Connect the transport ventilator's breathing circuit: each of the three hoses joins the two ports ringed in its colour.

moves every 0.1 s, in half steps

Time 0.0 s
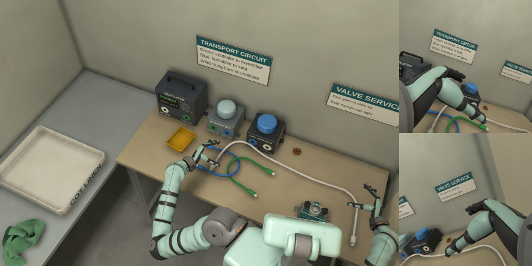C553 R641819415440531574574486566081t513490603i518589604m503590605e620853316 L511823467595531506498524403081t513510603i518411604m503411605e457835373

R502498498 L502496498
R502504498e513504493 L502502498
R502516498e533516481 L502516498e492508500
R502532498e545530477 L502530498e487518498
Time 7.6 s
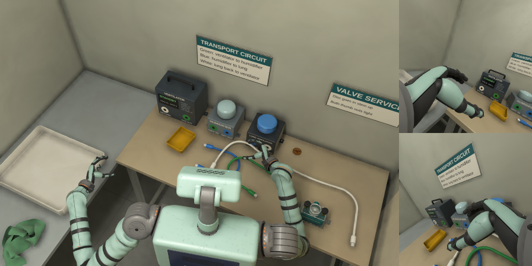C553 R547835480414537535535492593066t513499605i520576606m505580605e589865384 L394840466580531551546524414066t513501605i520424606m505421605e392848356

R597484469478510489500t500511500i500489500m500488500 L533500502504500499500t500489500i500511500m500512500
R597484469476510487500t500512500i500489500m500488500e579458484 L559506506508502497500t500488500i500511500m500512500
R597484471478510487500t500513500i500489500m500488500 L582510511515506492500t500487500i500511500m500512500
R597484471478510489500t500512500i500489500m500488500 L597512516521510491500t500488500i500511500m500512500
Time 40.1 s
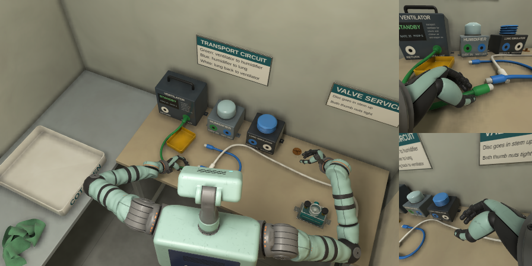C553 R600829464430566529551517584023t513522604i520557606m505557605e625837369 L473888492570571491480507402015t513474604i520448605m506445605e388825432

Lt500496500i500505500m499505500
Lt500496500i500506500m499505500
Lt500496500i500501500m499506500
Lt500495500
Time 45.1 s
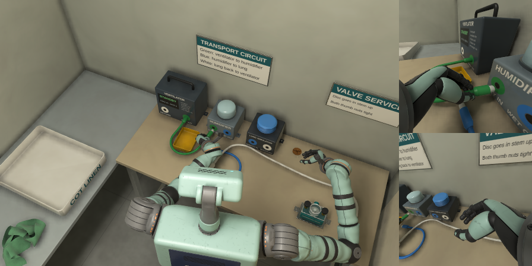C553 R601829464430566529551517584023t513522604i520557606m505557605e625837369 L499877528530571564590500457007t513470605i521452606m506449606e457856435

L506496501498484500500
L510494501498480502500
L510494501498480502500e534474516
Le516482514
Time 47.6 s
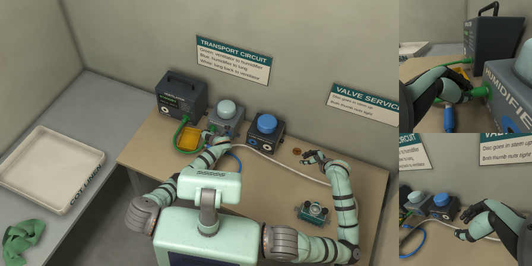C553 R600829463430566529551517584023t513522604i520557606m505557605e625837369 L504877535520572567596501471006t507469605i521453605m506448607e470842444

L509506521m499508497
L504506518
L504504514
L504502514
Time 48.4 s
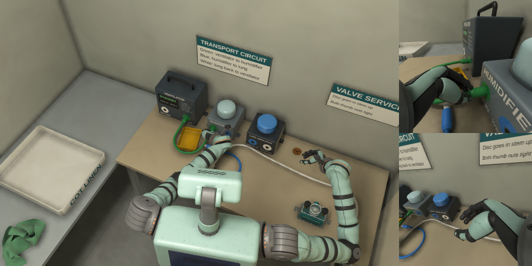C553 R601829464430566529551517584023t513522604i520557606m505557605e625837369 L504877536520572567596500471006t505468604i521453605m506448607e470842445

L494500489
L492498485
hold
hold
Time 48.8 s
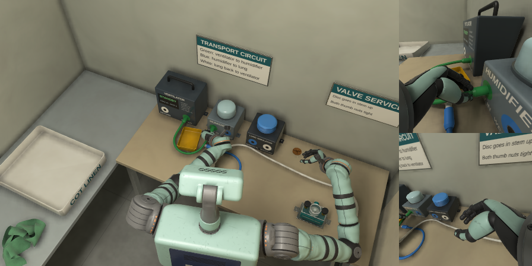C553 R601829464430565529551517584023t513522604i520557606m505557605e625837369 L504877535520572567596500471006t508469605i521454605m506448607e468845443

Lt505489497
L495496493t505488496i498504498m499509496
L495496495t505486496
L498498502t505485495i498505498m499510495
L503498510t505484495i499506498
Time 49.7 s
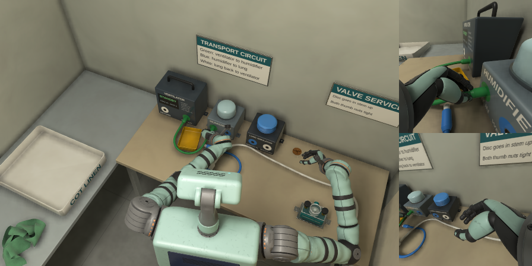C553 R600829463430566529551517584023t513522604i520557606m505557605e625837369 L504877536519572567596501471005t506468605i520454606m505447607e471840445

L500502502
L495502493i499505498
L495502493t507490497
Lm500510496
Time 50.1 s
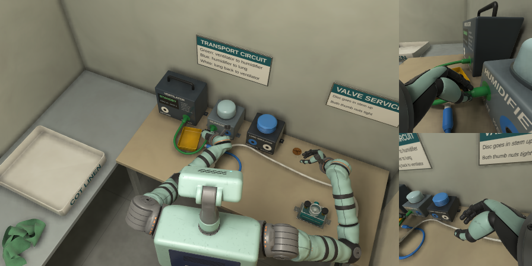C553 R601829464430565529551517584023t513522604i520557606m505557605e625837369 L504877536520572567596501471005t507468605i520454606m505447607e469843444

hold
hold
R499506504513504506500 L497498496m499509497
R502514512524510513500 L497498496t506494498i499501499m499505497
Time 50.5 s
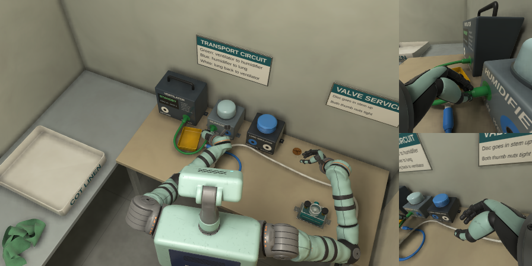C553 R601830465429563532552515584023t513522604i520557606m505557605e623840368 L504877535520572567596500471005t507469605i520454605m507448607e469844443

R503516510528516514500 Lt506503500i500494500m499499498
R501516508530518514500 Lt506509500i500490500m499495498
R501514508532518514500 Lt505510500i500489500m499495498
R499514510530518512500 Lm499496499
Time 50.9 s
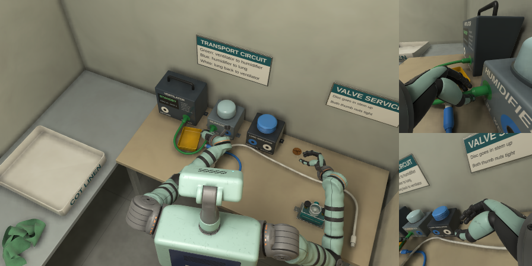C553 R602833468428545554561502579023t513522604i520557606m505557605e610856365 L504877535520572567596500471017t513475605i520446605m506444605e469844443

R500516512517520506500e436548506 Lt500504500i500497500
R500516516502522500500e458528518 L498494498t500501500
R498512516485520496500e491504525 L499480496
R498508514471518494500e516486532 L499464490
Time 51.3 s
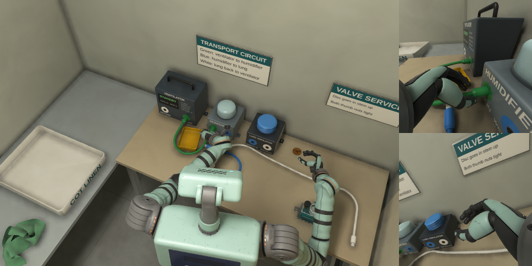C553 R602837472437543565572501569023t513522604i520557606m505557605e601862368 L504876535520572566596500471024t513479605i520443605m505442605e469844443

R500506512467516492500 L498444484
R500506512467516494500 L491428479
R502508514467514496500 L477424477e485512496
R502510516471510496500 L463426479e480512499
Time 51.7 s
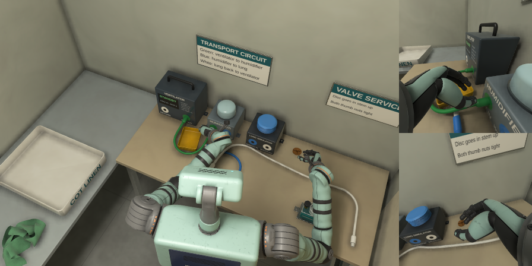C553 R604840475446561559580514558023t513522604i520557606m505557605e607857376 L502862531520572566596500470024t513479605i520443605m505442605e466847441

R499506510483506496500 L457440483e481512496
L462458489e486510498
L479476493e492504501
hold
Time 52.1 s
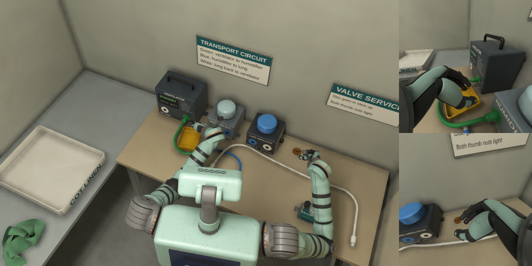C553 R604842476449566556582517555023t513522604i520557606m505557605e609855380 L495852528520572566596500470024t513479605i520443605m505442605e463850441

L498496498
hold
hold
hold
R496494499 L496498497
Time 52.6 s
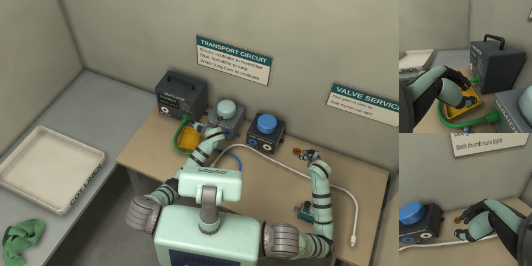C553 R604841476449566556582517555023t513522604i520557606m505557605e609855380 L495852528520572566596500471024t513479605i520443605m505442605e463849441

hold
R496496499
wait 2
B500500499
B500498491
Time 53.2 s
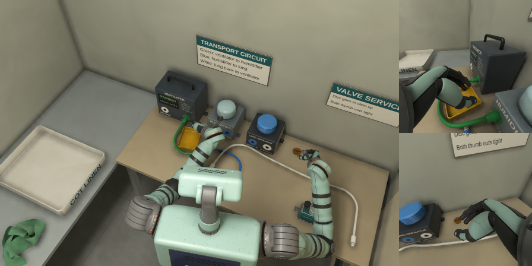C553 R604841476449566556582517554023t513522604i520557606m505557605e609855380 L495852528520572566595500470024t513479605i520443605m505442605e463850441

B499493477
B497489461
B497485448
B496483439
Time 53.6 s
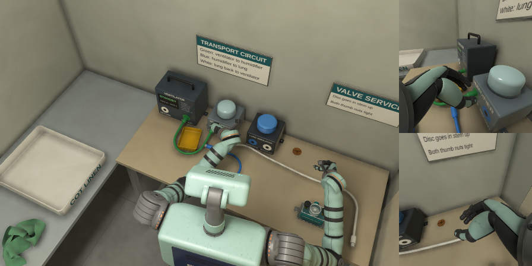C553 R619841463456566561588517545023t513522604i520557606m505557605e614855366 L516852526528572564592500460024t513479605i520443605m505442605e475850442

B496482434
B496482434
B496483439
B497486448
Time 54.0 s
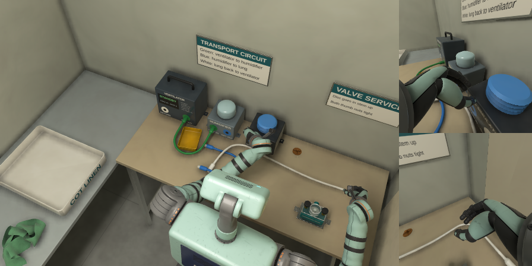C553 R646841430470565569595518525023t513522604i520557606m505557605e619855339 L560852514541572556581501441024t513479605i520443605m505442605e498850442

B498489461
B498493476
hold
hold
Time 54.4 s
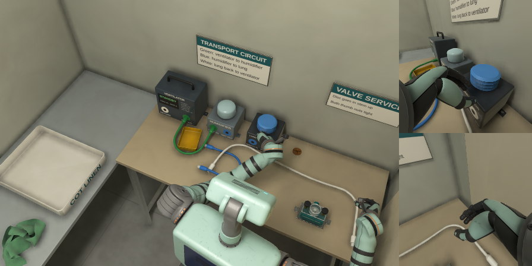C553 R651841419474565571597517519023t513522604i520557606m505557605e619855329 L571852509544572554577501436024t513479605i520443605m505442605e507850440

hold
hold
hold
hold
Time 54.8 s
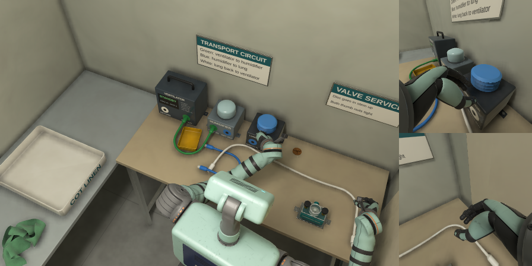C553 R651841420474566571597517519023t513522604i520557606m505557605e619855329 L570852509544572554577500436024t513479605i520443605m505442605e507850440

hold
hold
hold
E504499
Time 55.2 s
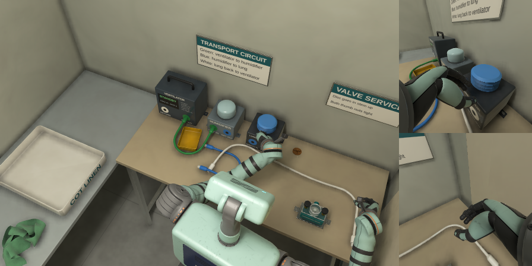C553 R651841420474566571597517519023t513522604i520557606m505557605e619855329 L570852509544572554577500436024t513479605i520443605m505442605e507850440

E523499
E554500
E587500
E608500
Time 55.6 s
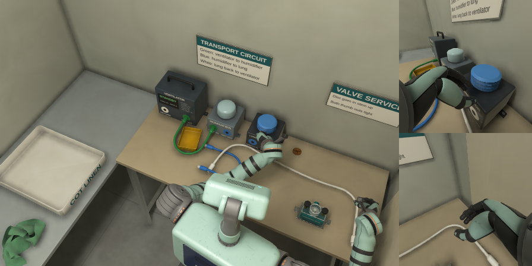C553 R651841420474566571597517519023t513522604i520557606m505557605e619855329 L570852509544572554577500436024t513479605i520443605m505442605e507850440

E611500
E595500
E562500
hold
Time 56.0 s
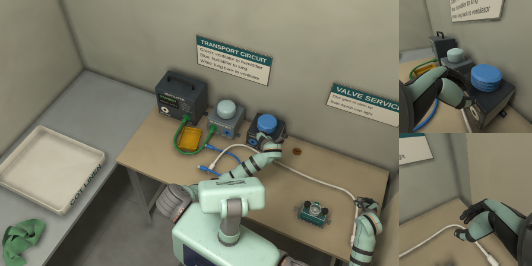C553 R651841420474566571597517519023t513522604i520557606m505557605e619855329 L570852509544572554577500436024t513479605i520443605m505442605e507850440

hold
hold
hold
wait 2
L472502498500510500500t500502500i500498500m500499500
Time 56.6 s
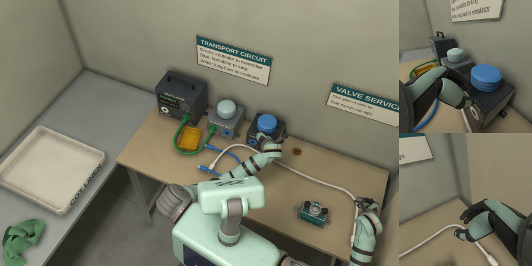C553 R651841420474566571597517519023t513522604i520557606m505557605e619855329 L570852509544572554577500436024t513479605i520443605m505442605e507850440

L446506495502520502500t500505500i500495500m500495500
L444504496502528502500
L454504500502534502500
L462504499504536503500e416512525
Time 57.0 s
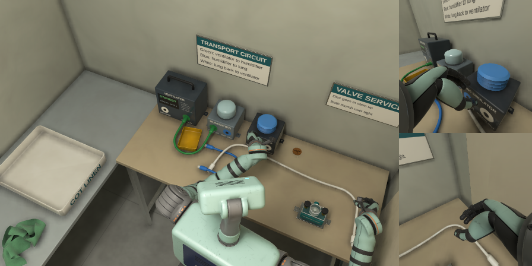C553 R651841420474566571597517519023t513522604i520557606m505557605e619855329 L560854509553572545562503422032t513483605i520438605m505438605e491857442

L466504497504536503500
L466502499502536502500
L466502499502536502500
L464502499502536502500
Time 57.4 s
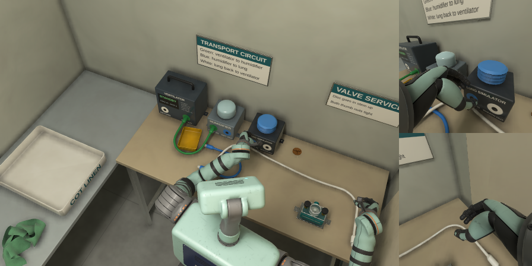C553 R651841420474566571597517519023t513522604i520557606m505557605e619855329 L554855508561572532542505409033t513483605i520438605m505437605e473857447

L464502499501536504500e418478523
L466502499502536502500
L468502500502536502500
L468502500502536502500
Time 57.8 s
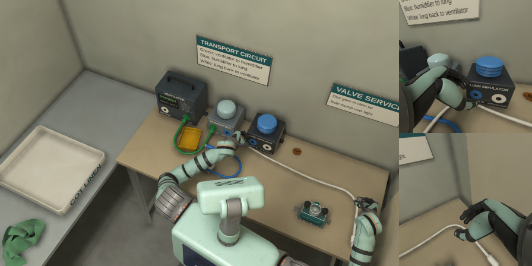C553 R651841420474566571597517519023t513522604i520557606m505557605e619855329 L546857507566574514511508401033t513483605i520438605m505437605e455852451

L468502500502536502500
L468500500502536502500
L466502499501538504500
L468502500501538504500
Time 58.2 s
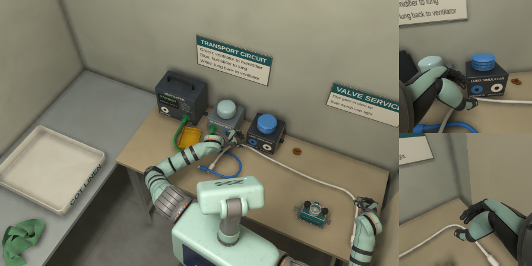C553 R651841420474566571597517519023t513522604i520557606m505557605e619855329 L540858507566575498487509401033t513483605i520438605m505437605e441843454

L470502500502536502500
L468502500504536503500
L468502498504536503500
L470502498501536504500
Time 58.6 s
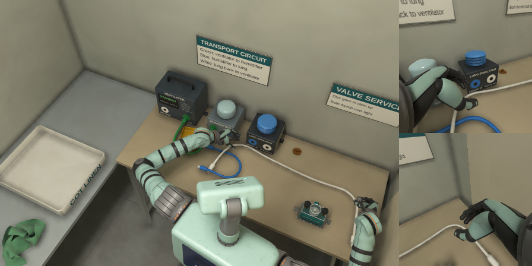C553 R651841420474566571597517519023t513522604i520557606m505557605e619855329 L532859506560577480456511411033t513483605i520438605m505437605e432832457

L470502500501536504500
L470504498502538502500
L472506496502538502500
L472506496504538503500
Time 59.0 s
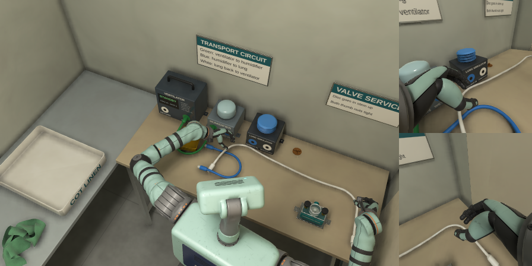C553 R651841420474566571597517519023t513522604i520557606m505557605e619855329 L525861506551579465433511426033t513483605i520438605m505437605e431828458

L472506496504538503500
L475508494502536502500
L476510497501536504500
L476512497503536505500
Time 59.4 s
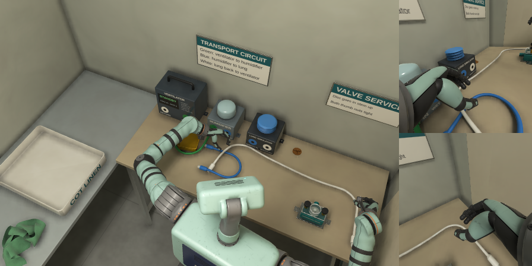C553 R651841420474566571597517519023t513522604i520557606m505557605e619855329 L520863506540580456417511445033t513483605i520438605m505437605e435830459

L476514497503536505500
L478514497501536504500
L478518497501536504500
L476524495503536505500
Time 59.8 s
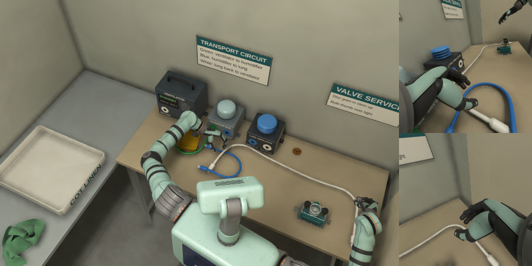C553 R651841420474566571597517519023t513522604i520557606m505557605e619855329 L513868505522582448404509474033t513483605i520438605m505437605e442830463

L473530494503536505500
L470538496502526502500
L473540494502514502500
L482524496
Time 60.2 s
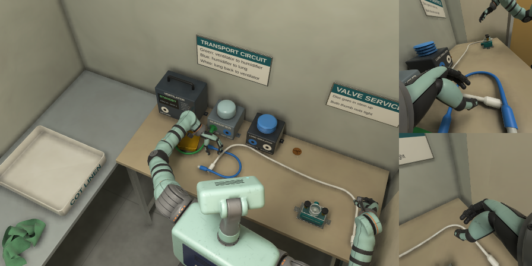C553 R651841420474566571597517519023t513522604i520557606m505557605e619855329 L507876504510583446401508494033t513483605i520438605m505437605e448831465

hold
hold
hold
hold
hold
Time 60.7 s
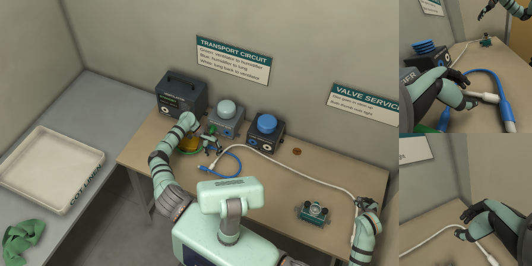C553 R651841420474566571597517519023t513522604i520557606m505557605e619855329 L506877504509584446400507494033t513483605i520438605m505437605e448832465

L501496496
L503496496
hold
hold
hold
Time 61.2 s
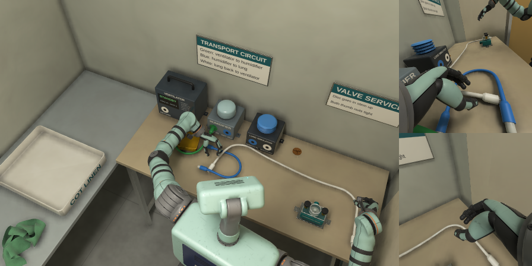C553 R651841420474566571597517519023t513522604i520557606m505557605e619855329 L507877504509584446400507494033t513483605i520438605m505437605e448832464

L504510488500502500500
L509522481
L509528479500502500500
L507528479500502500500
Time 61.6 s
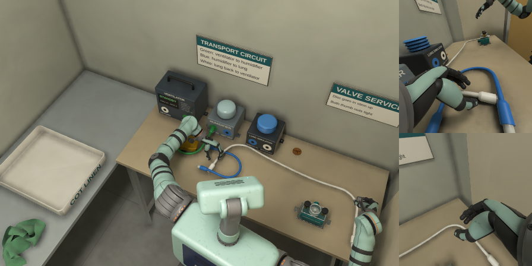C553 R651841420474566571597517519023t513522604i520557606m505557605e619855329 L508883501508584446400507495033t513483605i520438605m505437605e449834463

L504524482500502500500
L502518488
L501510492
hold
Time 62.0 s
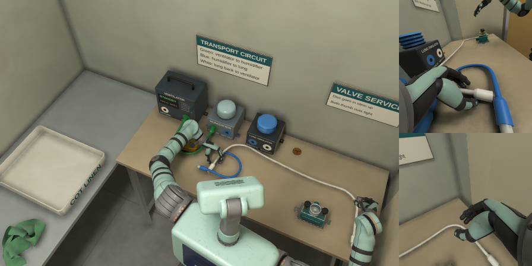C553 R651841420474566571597517519023t513522604i520557606m505557605e619855329 L509887499508583445400507496033t513483605i520438605m505437605e449837462

hold
Lt500496500i500502500m500502500
Lt500494500i500505500m500504500
Lt500494500m500504500
Lt500495500i500505500m500504500
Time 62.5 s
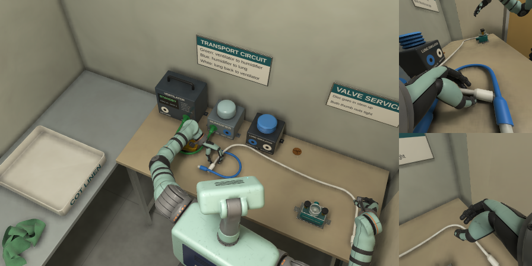C553 R651841420474566571597517519023t513522604i520557606m505557605e619855329 L509887499508583446400507496024t513478605i520442605m505441605e449837462

Lt500495500i500505500m500504500
Li500505500m500504500
Lt500496500i500505500m500504500
Lt500495500i500505500m500505500
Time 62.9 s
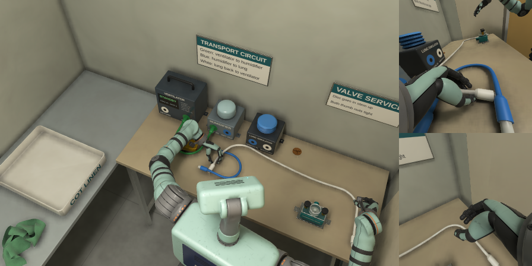C553 R651841420474566571597517519023t513522604i520557606m505557605e619855329 L509887499508583446400507496016t513475605i520448605m505445605e449837462

Lt500495500i500505500m500505500
Lt500494500i500505500m500505500
Lt500493499i500505500m500506500
Lt500492499i500505500m500506500
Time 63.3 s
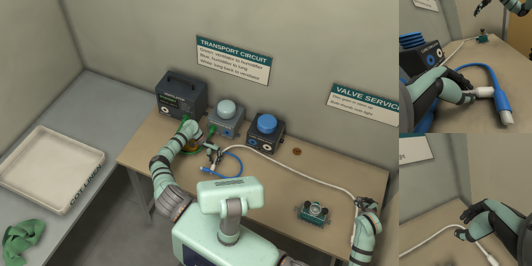C553 R651841420474566571597517519023t513522604i520557606m505557605e619855329 L509887499508583446400507496010t513473606i521452606m505448606e449837462

Lt499495499i499506500m500506500
Lt499495499i499507499m500507499
Li499507498m500508498
Li500502499m500508498
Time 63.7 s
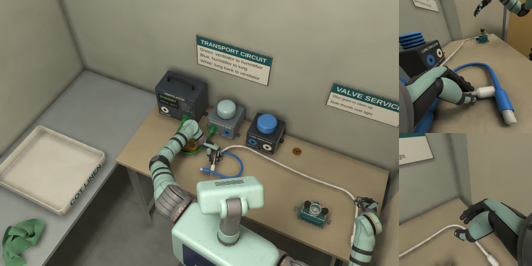C553 R651841420474566571597517519023t513522604i520557606m505557605e619855329 L509887499508583445400507496008t513475606i521457606m505453607e449837462

Lm500508498
Lt500490497i499503499m500503498
Lt500485496i498505498m499505497
Lt500480494i497508497m499507496
